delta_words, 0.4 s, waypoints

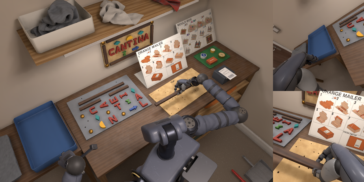R 262 1168 970, -36 90 -23, -54 0 84, 7, tips 15 31 124, 15 62 125, 7 45 63, -10 42 56, -22 42 51. L -325 994 384, 0 100 0, 74 0 -67, 96, tips 15 12 123, 21 -106 124, 4 -106 125, -13 -107 122, -28 -104 102. Base. Camera 1246, -2 76 65, 100 3 0

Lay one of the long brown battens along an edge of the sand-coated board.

R right 100 down 6 near 6 ccw 4 close 7t502522492i504480491m500500500r500500500l500500500 L right 0 tipaway 0 B500500500
